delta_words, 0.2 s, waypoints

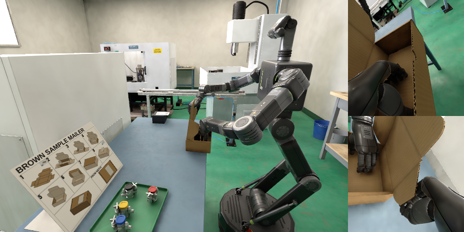R 147 472 1289, -8 100 -6, -75 -9 -65, 0, tips 15 42 123, 21 52 126, 4 50 125, -12 51 121, -27 53 109. L 180 592 1060, -1 100 1, 16 1 -99, 73, tips 15 -2 124, 21 -91 126, 4 -90 125, -13 -92 122, -27 -91 108. Base. Camera 1409, -1 34 94, 100 2 0

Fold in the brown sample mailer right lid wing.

R right 15 down 1 near 11 tipnear 1 cw 9t501503500i500498499m500499500r500501500l500500500 L right 2 down 11 near 3 tipnear 1 tipright 1 open 1t500497501i500500500m499491501r500500500l500499500 B500500500
